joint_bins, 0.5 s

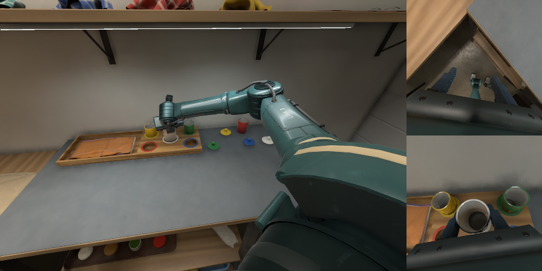R joints 91 47 -106 83 -133 58 78, 657 -350 86, 64 -29 -71, -40 -92 2, 58. L joints 79 59 -70 120 -97 97 59, 417 239 139, 14 0 -99, 0 -100 0, 80. Torso joints 399. Base. Head -42 36. Camera 95 -59 483, 60 -54 -59, -67 -74 0

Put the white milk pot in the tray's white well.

126 127 128 127 126 126 129 123 128 128 128 128 128 128 128 184 128 128 128 128 128 128
